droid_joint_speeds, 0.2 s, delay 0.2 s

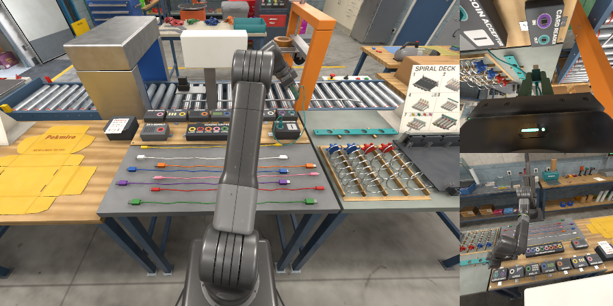R joints 9 60 39 -39 77 -92, 747 -302 1005, 0 -62 -78, 100 1 -1, 17. Torso joints 407. Base. Head 0 45. Camera -86 -1 1452, 71 0 -71, 0 -100 0

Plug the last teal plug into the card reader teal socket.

[0.00, 0.13, 0.07, -0.07, -0.18, 0.13, 1.00, 0.000, 0.000, 0.000, 0.00, 0.00, 0.00]
